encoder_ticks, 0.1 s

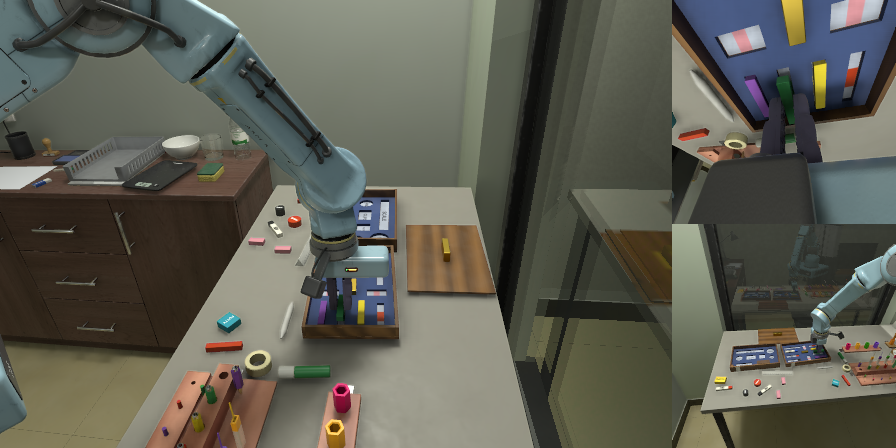R joints 25 56 5 89 -24 43 -66, 583 -222 40, -5 -5 -100, 69 -72 0, 9. Torso joints 506. Camera 241 -637 486, 56 66 -50, 74 -67 -6
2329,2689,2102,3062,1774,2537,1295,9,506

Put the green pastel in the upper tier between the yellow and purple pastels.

2315,2695,2089,3052,1765,2553,1299,7,506
